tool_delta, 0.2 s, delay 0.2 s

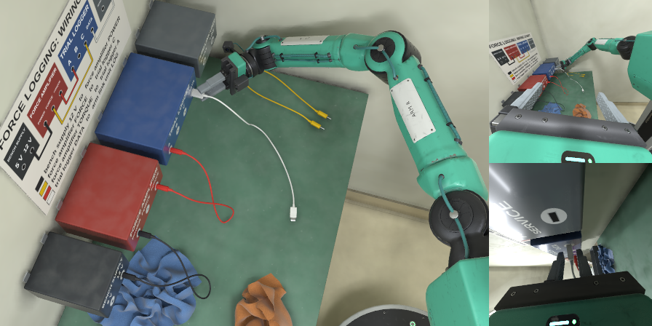R -107 1230 778, -80 -1 -60, -1 100 0, 25. L 1 919 -27, 9 24 97, 93 33 -17, 110. Camera 2266, 0 90 43, 100 0 0

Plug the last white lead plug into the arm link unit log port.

R472497452484482485500 L500500500500500500500
